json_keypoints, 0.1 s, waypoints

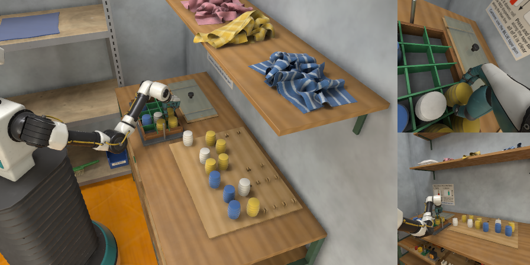R 633 -384 83, -1 1 -100, 100 -2 -1, 44, tips 15 16 125, 24 76 125, 6 74 125, -10 43 56, -22 42 51. Base. Camera -552 -1086 1116, 69 31 -65, 41 -91 0
{"arm": {"points": [634.1, -385.1, 202.5, 600.6, -383.9, 83.0, 664.5, -385.0, 82.1], "thumb": [14.8, 16.2, 124.6], "index": [23.8, 75.9, 125.4], "middle": [6.2, 74.4, 125.4], "ring": [-10.1, 43.2, 55.6], "little": [-21.9, 41.7, 50.6]}, "base": [0.0, 0.0, 0.000]}

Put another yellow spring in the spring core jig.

{"arm": {"points": [632.6, -385.2, 194.9, 607.8, -384.8, 74.9, 657.5, -385.7, 74.9], "thumb": [16.0, 31.8, 122.4], "index": [22.9, 68.1, 124.4], "middle": [6.1, 66.8, 124.2], "ring": [-10.3, 43.5, 55.4], "little": [-21.5, 41.7, 50.5]}, "base": [0.3, -0.5, 0.000]}
